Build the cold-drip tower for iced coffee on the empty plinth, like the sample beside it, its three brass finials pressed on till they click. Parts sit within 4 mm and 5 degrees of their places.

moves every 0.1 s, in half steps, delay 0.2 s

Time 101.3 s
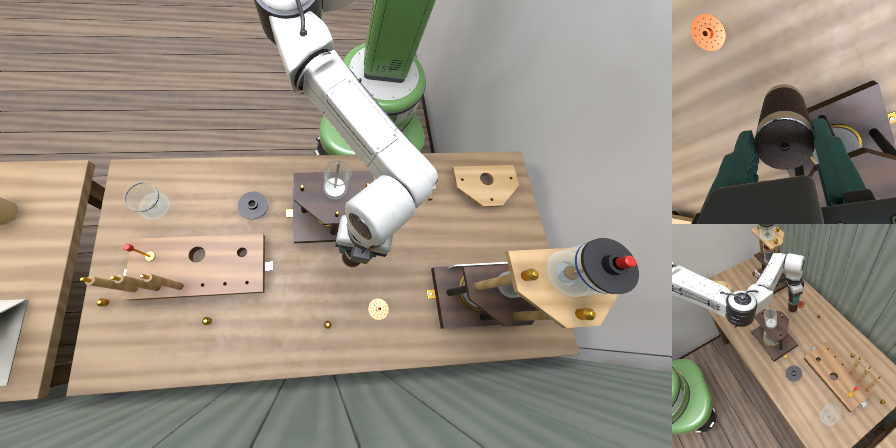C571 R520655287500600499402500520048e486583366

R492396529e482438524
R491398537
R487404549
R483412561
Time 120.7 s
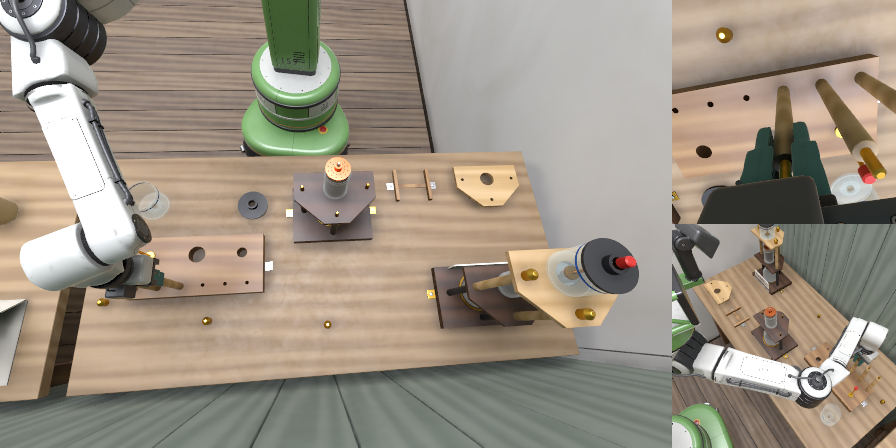C571 R413668272500600500400500493017e401590355

R514426496
R533414493e496452493
R558414491e505448485
R580422491
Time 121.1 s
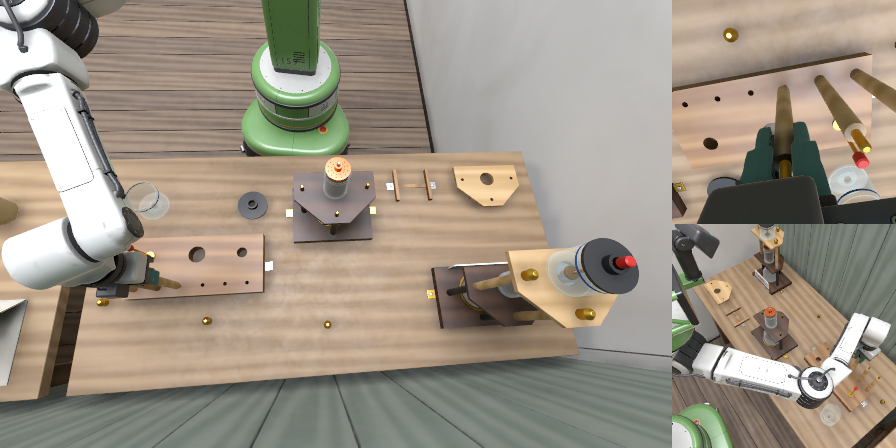C571 R414659271500600500400500494017e400586355

R596436493
R600444497
R606452503e529474472
R610458508e530476473
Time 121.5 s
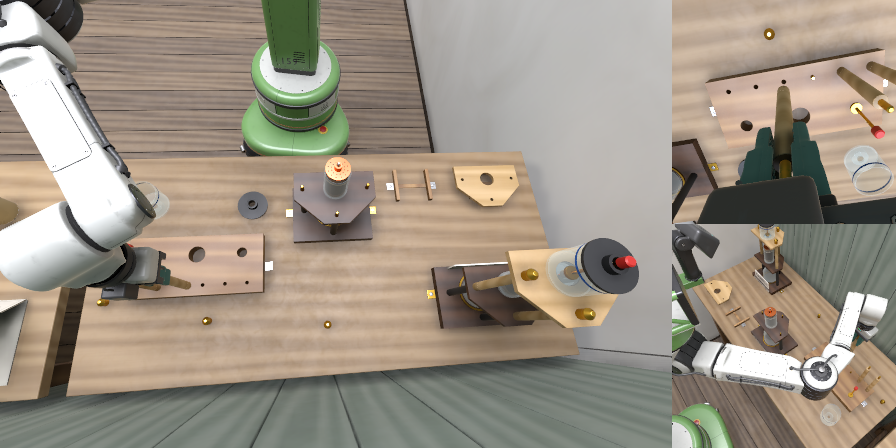C571 R430643270500600500400500493017e402577351

R610464515e530480476
R608468520e533486474
R608470528e531484478
R609472532e532486479
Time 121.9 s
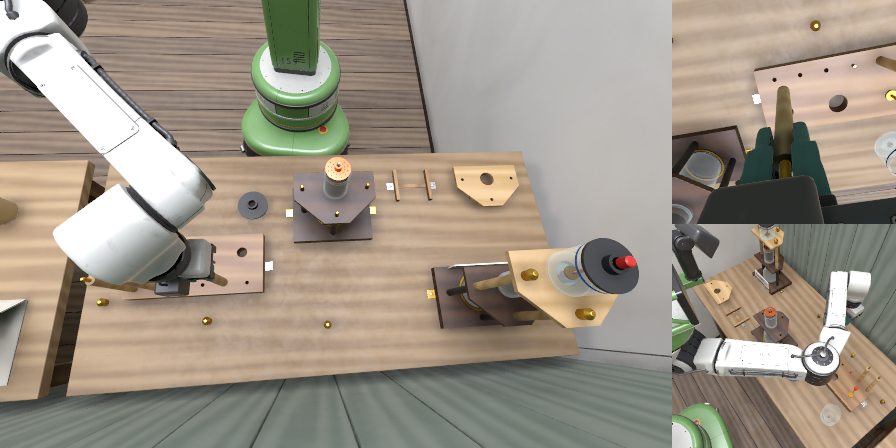C571 R452634271500600500400500494017e408573345

R607478540e534492478
R606482546e537490476
R601484554e534490478
R599480557
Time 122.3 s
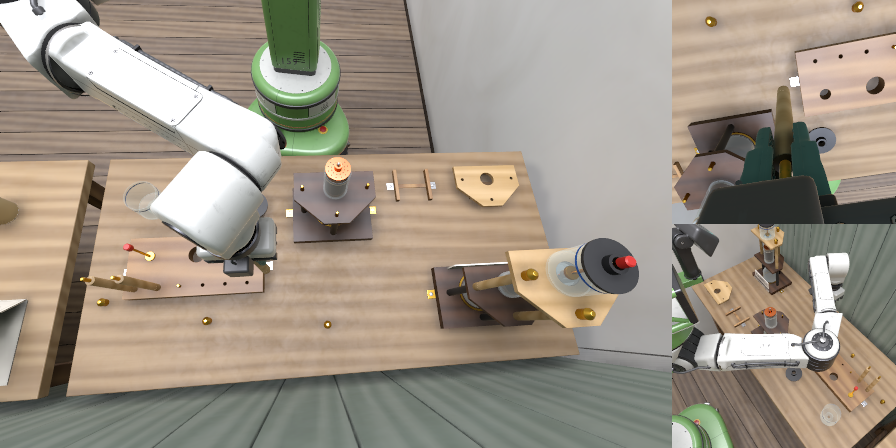C571 R475628278500600500400500494017e416570340

R595486565
R593492571
R588492577e537496483
R584494582e539494482
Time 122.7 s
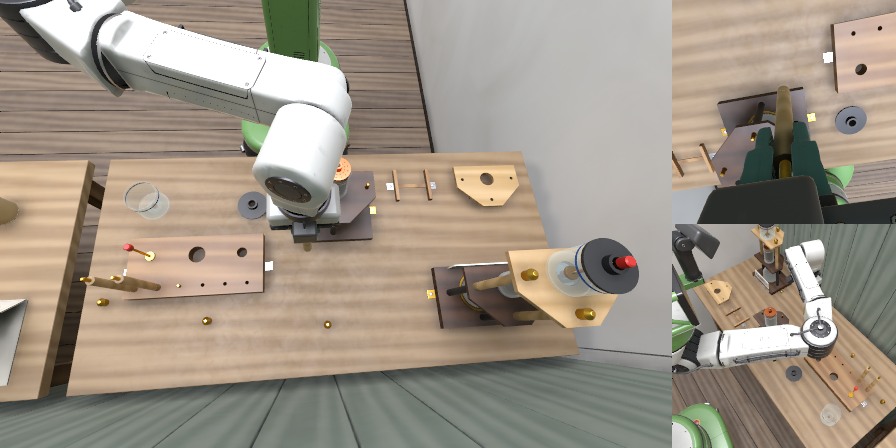C571 R496625290500600500400500494017e423568336

R577498586e537498483
R572500589e542500484
R567502592e542502484
R560506592e541502486
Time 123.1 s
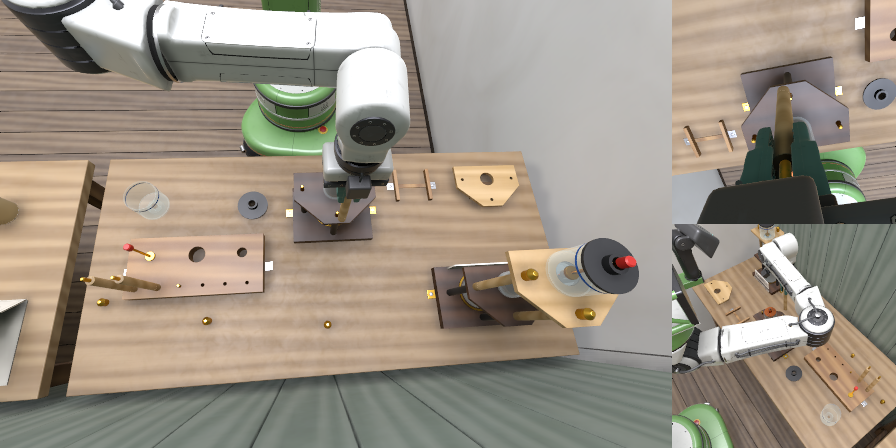C571 R514624307500600500400500493017e432567332

R546514578
R529516555
R514510529
hold
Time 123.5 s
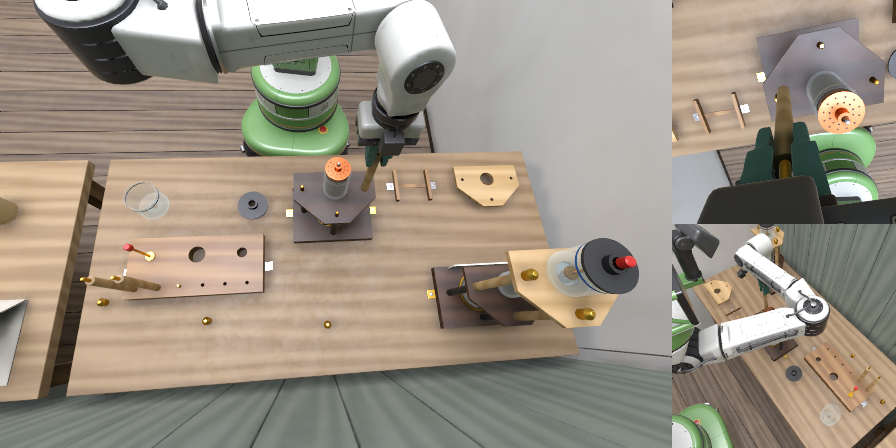C571 R526626325500600499400500493017e440568329

hold
hold
hold
R501508497
R502518496
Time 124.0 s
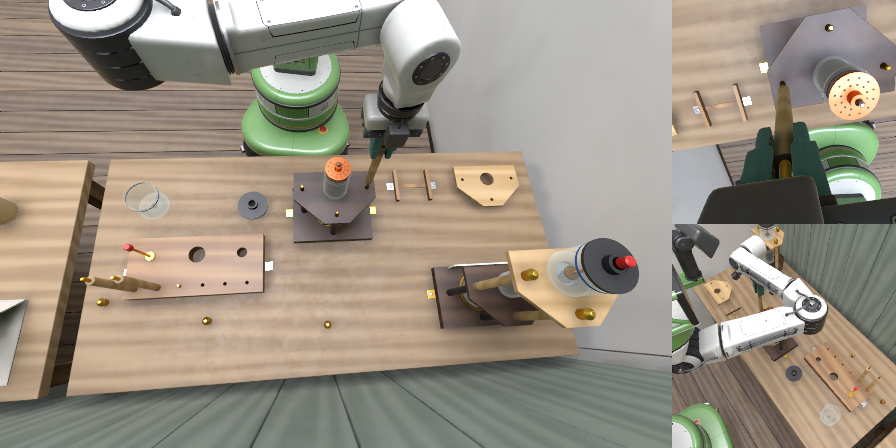C571 R528627329500600500400500493017e442569329

R502524499
R500526500
R500526500499500498500
R500524500
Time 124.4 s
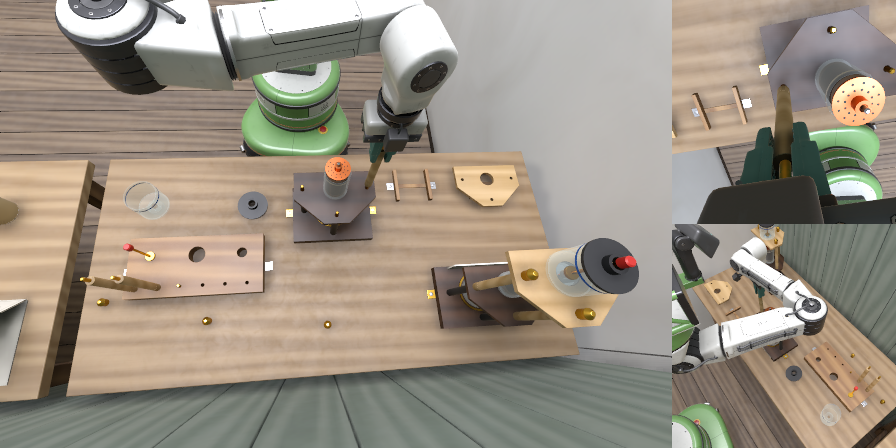C571 R528630328500600500400500493017e442571329

R500514500
hold
hold
R500500500500500500513
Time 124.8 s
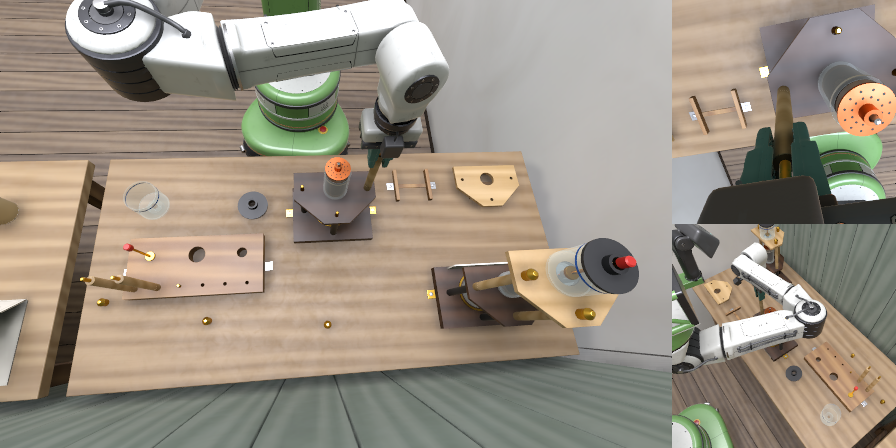C571 R528635328501600500400500494017e442574329

hold
hold
hold
hold
hold
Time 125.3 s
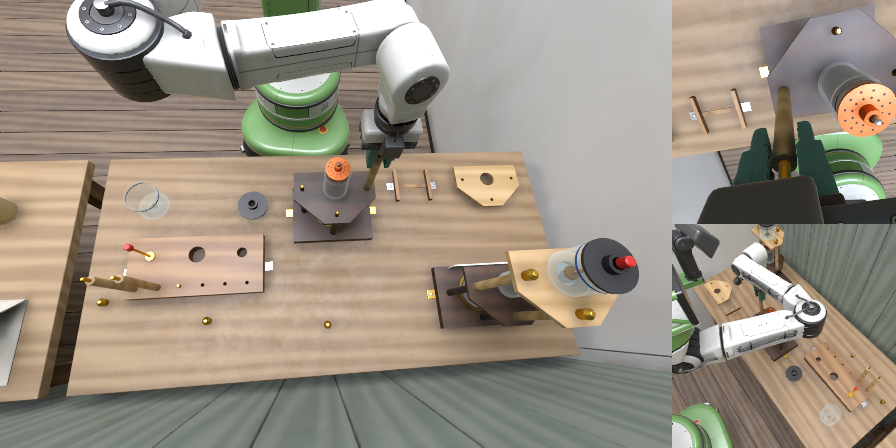C571 R528635328500600500400500494028e442575329

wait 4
R498474501
R498448501500500500506e499460498
R498422501
R493412497
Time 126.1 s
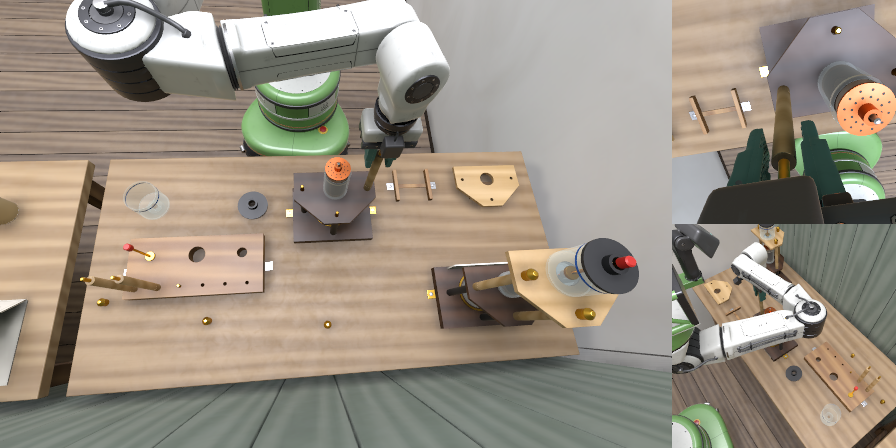C571 R528633328500600500400500494030e442574329

R470424486
R440446474
R416472462
R402490456
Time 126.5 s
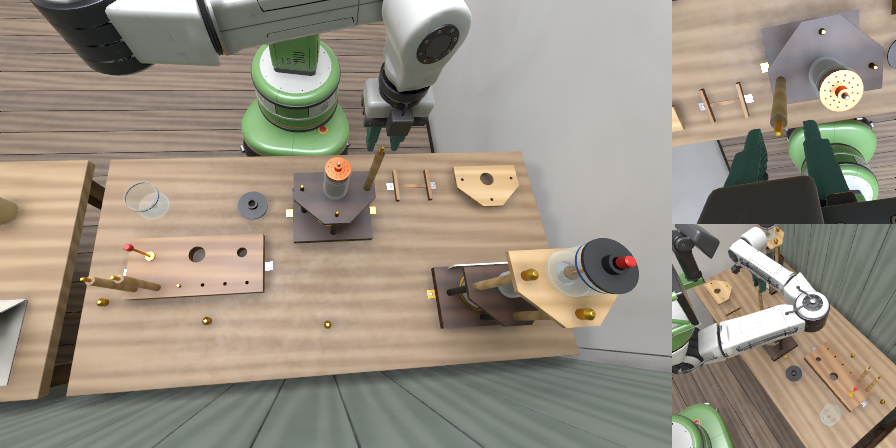C571 R526617327501600500400501493036e439563330

R397504455e412506540
R394510454e418506543
R394516454e421514547
R397522455e431518547
